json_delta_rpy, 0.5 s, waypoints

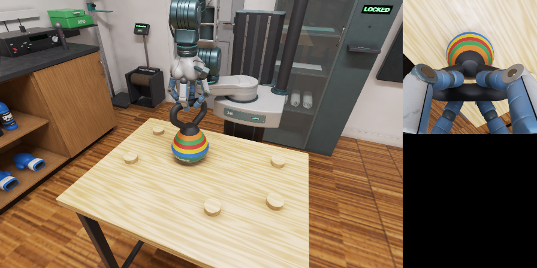R 399 -105 226, 0 0 -100, 16 -99 0, 33, tips 0 -25 156, 25 0 157, 0 27 157, -27 0 157. Base. Camera 982 180 558, -76 -31 -58, -38 92 0

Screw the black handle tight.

{"arm": {"position": {"x": 0.0, "y": 0.0, "z": -0.2}, "rotation": {"roll": 0.0, "pitch": 0.0, "yaw": 0.3}, "grip": 0.25, "thumb": {"thumb_x": 0.0, "thumb_y": -4.9, "thumb_z": 0.2}, "index": {"index_x": 4.7, "index_y": 0.0, "index_z": 0.0}, "middle": {"middle_x": 0.0, "middle_y": 5.0, "middle_z": 0.2}, "ring": {"ring_x": -4.8, "ring_y": 0.0, "ring_z": 0.1}}}
